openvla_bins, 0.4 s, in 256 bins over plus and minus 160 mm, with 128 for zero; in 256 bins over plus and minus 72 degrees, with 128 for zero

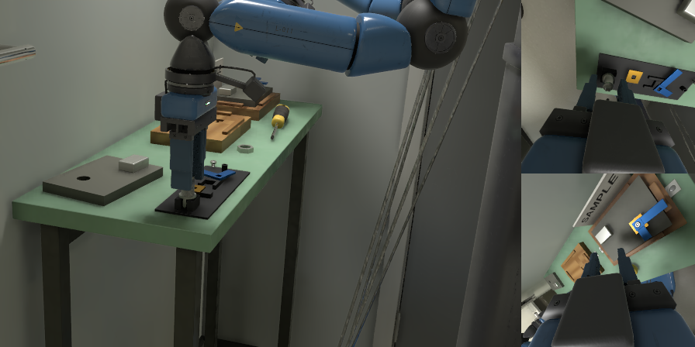R -9 -270 1556, -52 84 16, 62 24 75, 35. L -103 3 986, -6 95 32, 25 -29 92, 40. Base. Camera 376, 6 -95 -32

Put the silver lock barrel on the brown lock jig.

128 128 128 128 128 128 95 128 130 129 128 128 128 26 128 128 128
